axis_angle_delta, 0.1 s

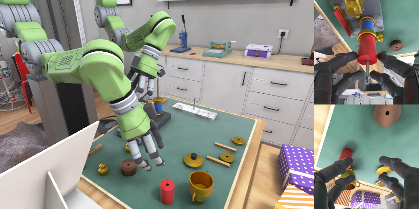R 607 -194 102, 30 23 -92, -59 81 1, 45, tips 18 -31 146, 18 30 146, -18 30 146, -18 -31 146. L 434 -75 167, -15 -50 -85, 95 -30 1, 34, tips 18 26 147, 18 -24 147, -18 -14 143, -18 14 144. Base. Camera 820 -488 424, -51 74 -45, 83 56 -1

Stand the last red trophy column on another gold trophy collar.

right position: 3.1 -2.7 -1.3; rotation: -0.10 0.08 -0.99 12.6; gripper: 4.7; thumb: 0.0 -0.1 0.0; index: 0.0 0.2 0.0; middle: 0.0 0.1 0.0; ring: 0.0 -0.1 0.0
left position: 0.5 1.0 1.1; rotation: 0.13 -0.13 0.98 2.5; gripper: 4.8; thumb: 0.0 0.6 0.0; index: 0.0 -0.7 0.0; middle: 0.0 -1.5 0.3; ring: 0.0 1.5 0.3
base: 0.0 0.0 0.0
